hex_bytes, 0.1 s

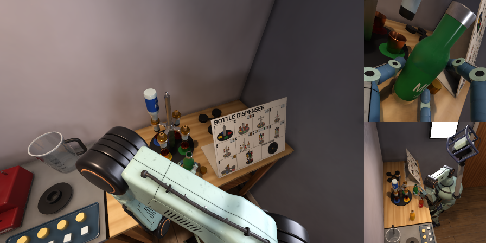R 35 646 308, 49 16 86, 87 -1 -49, 67, tips 0 -44 149, 35 20 147, -34 20 147. Base. Camera 712, 0 73 68, 100 0 0

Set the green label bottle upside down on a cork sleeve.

800800800800800800A608008637DB7F47F97FB8167F07F5800800800
